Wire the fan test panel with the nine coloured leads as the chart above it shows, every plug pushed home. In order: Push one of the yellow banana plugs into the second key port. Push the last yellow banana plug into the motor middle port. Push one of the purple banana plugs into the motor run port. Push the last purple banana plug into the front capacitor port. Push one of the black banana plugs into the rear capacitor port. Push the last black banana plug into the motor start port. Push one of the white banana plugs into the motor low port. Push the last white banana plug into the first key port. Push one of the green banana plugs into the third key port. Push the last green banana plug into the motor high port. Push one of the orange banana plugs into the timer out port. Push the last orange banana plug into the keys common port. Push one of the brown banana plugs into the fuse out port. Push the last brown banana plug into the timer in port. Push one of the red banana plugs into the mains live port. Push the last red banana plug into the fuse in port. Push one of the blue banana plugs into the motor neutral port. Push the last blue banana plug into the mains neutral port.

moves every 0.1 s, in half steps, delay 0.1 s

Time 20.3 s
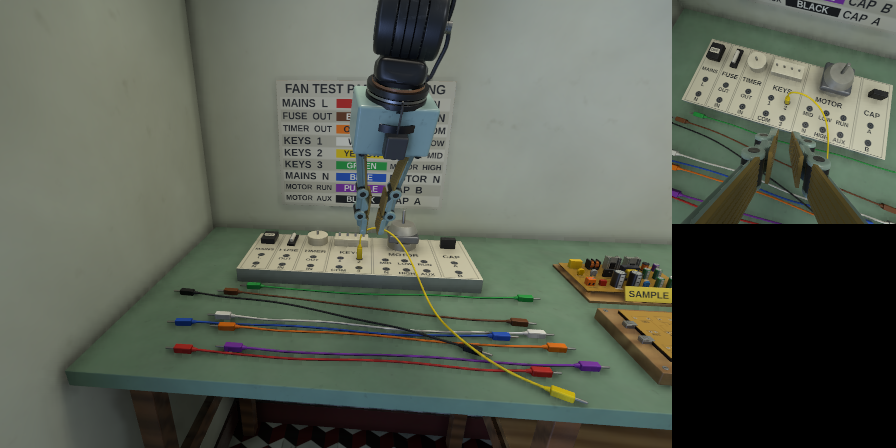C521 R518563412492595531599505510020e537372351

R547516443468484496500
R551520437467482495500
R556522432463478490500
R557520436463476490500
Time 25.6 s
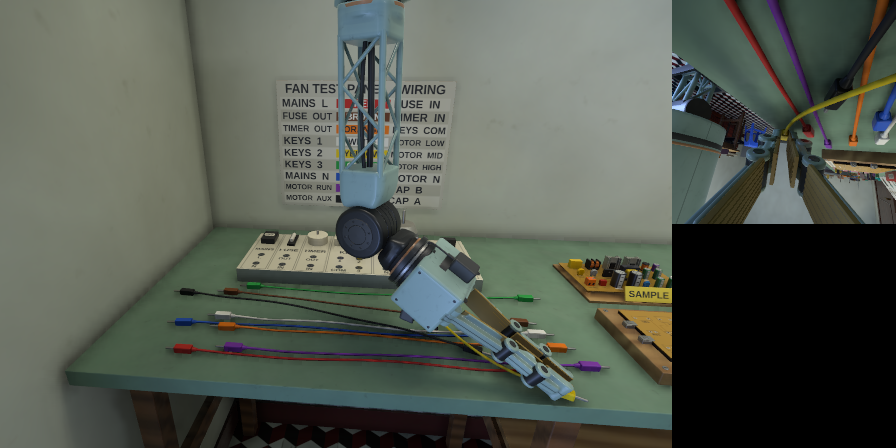C521 R576597353575550456551500586011e515439386

R479426511513516516500
R469418518516520522500
R462420523517522523500
R461424530518524523500
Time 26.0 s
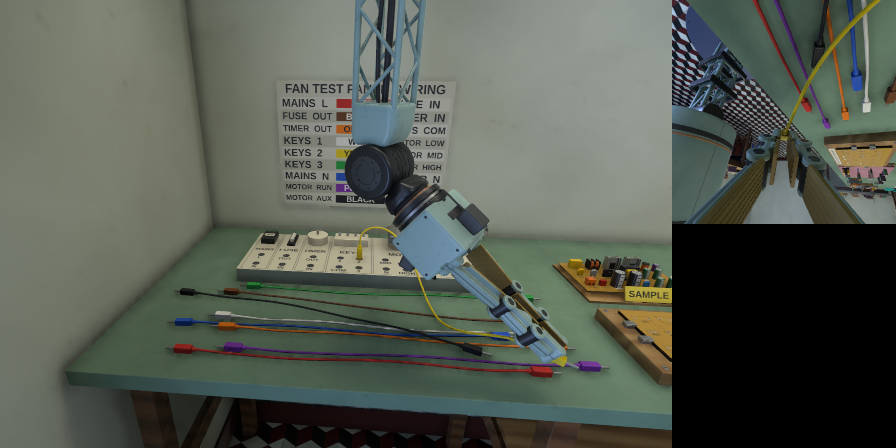C521 R571582356564563455559498581011e522416379

R463428536519524524500
R468430542520524526500
R470432548523524527500
R474434550524524525500
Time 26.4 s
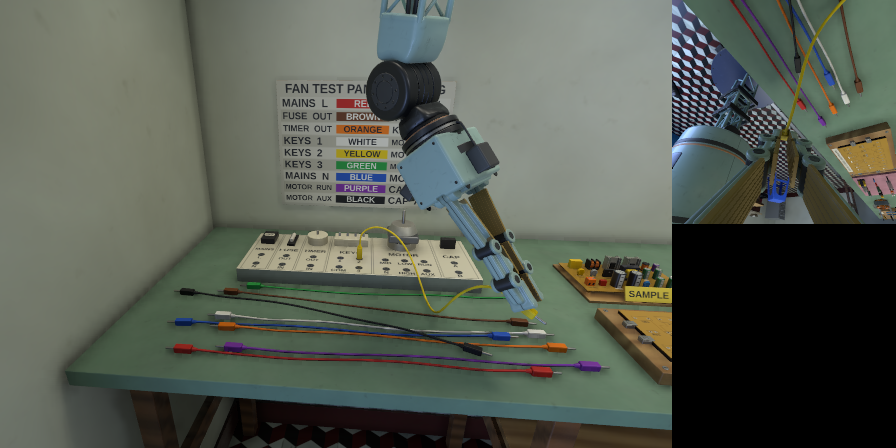C521 R563567363544579457571498571011e536391368

R476434552524524525500
R478436555524524525500
R481436556526522526500
R480434559528522525500
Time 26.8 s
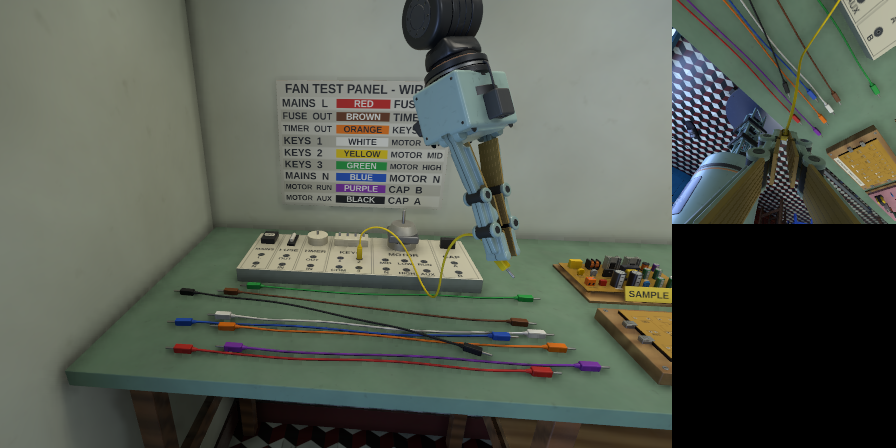C521 R558554374523591466582500558011e550372356

R478432560528520525500
R479432561529520522500
R478430564529520522500
R478426564531518521500
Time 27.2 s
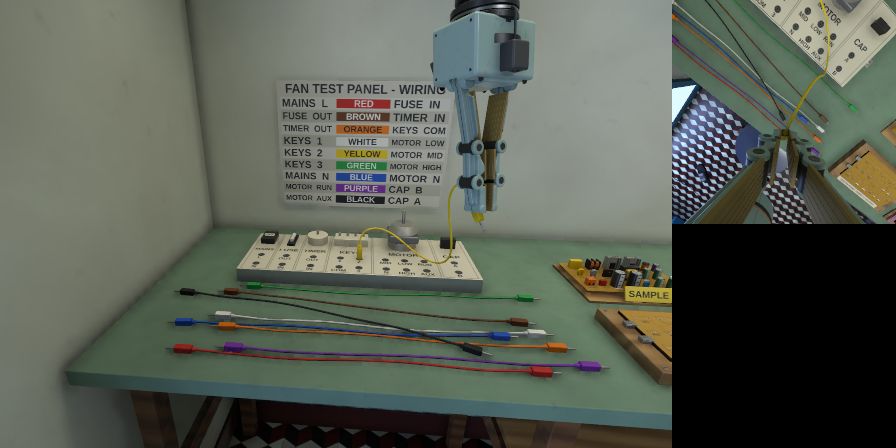C521 R554540386504599483589504546011e562358341

R476424567531518521500
R475424569533518521500
R474420572535518520500
R473418575536518517500
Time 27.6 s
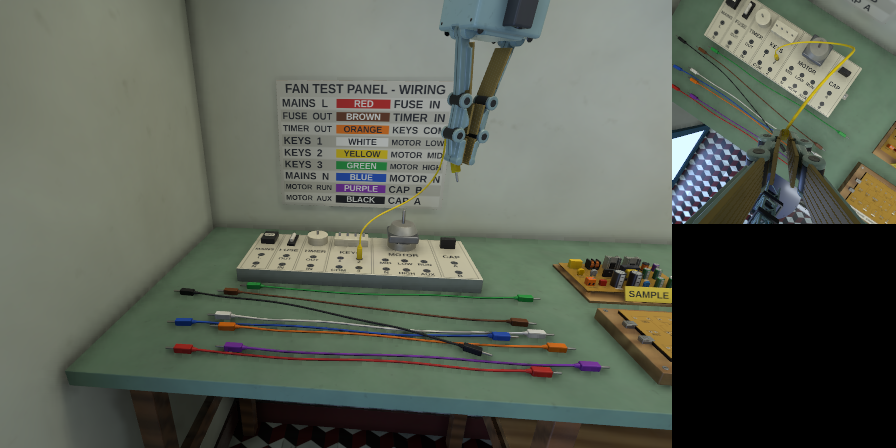C521 R549524400490599506593508535011e569347327

R471420580535516515500
R470430591534516514500
R467442599532516514500
R464456605531514511500
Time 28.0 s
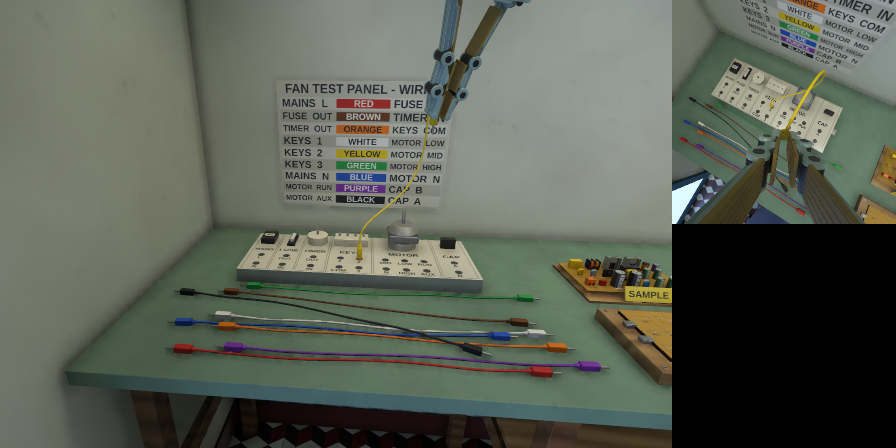C521 R543508418482594529596510526011e571341315

R465468611530514509500
R462482614527514508500
R463498616524516505500
R466518613520516502500
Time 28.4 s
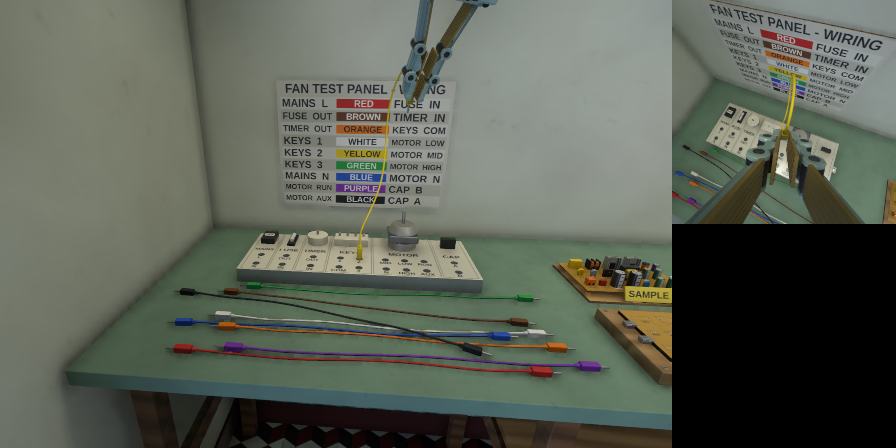C521 R536503440481586547598512518011e568344320

R467540606515516500500
R471560589513516499500
R480572570507516497500
R483578557505514496500
